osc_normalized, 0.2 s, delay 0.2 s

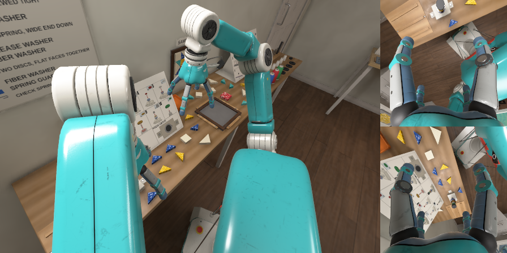R 377 -182 336, 0 0 -100, 0 100 0, 126, tips 0 -73 123, 72 0 123, 0 72 123, -72 0 123. L 398 131 335, 0 0 -100, 0 -100 0, 126, tips 0 73 123, 73 0 123, 0 -73 123, -73 0 123. Camera 265 248 676, 15 -67 -73, -94 -33 10

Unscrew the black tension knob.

[0.003, 0.004, -0.070, -0.001, 0.003, 0.042, -0.75, 0.000, 0.069, 0.000, -0.069, 0.000, 0.000, 0.000, -0.069, 0.000, 0.069, 0.000, 0.000, 0.017, -0.017, -0.020, 0.000, 0.002, -0.056, -0.76, 0.000, -0.070, 0.000, -0.070, 0.000, 0.000, 0.000, 0.070, 0.000, 0.070, 0.000, 0.000]
